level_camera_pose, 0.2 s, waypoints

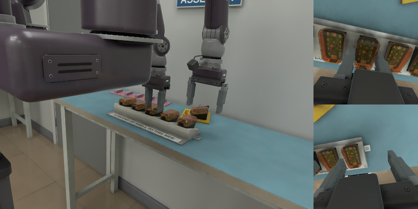R 171 187 638, -1 100 0, 79 0 -61, 94. L 10 237 737, 1 100 1, 80 0 -59, 46. Base. Camera 302, 2 30 96, 100 -8 0
R543547410499600500579500439094 L502559434501600501580500441046 B500500500

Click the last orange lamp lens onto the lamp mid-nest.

R542547409499600499579500438094 L502560434501600501580500440040 B501500500
